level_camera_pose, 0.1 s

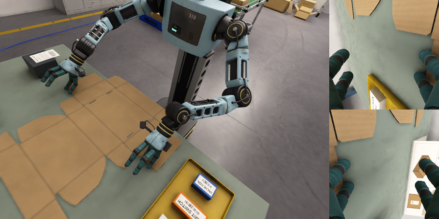R -421 549 554, -51 61 -60, -40 -79 -47, 93, tips 19 -54 132, 19 55 131, -19 55 131, -19 -54 131. L -11 548 208, -51 61 -60, 39 79 47, 94, tips 19 55 131, 19 -55 131, -19 -55 131, -19 54 132. Base. Camera 1404, 10 76 65, 99 -13 0
R395637389449561440460421453093t500500500i500500500m500500500r500500500 L497637302449561440539579547094t500500500i500500500m500500500r500500500 B500500500

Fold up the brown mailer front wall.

R403638398451565442458424450097t500496499r500497499 L505638311451565441542576549097t500502500i500499500m500499500r500503499
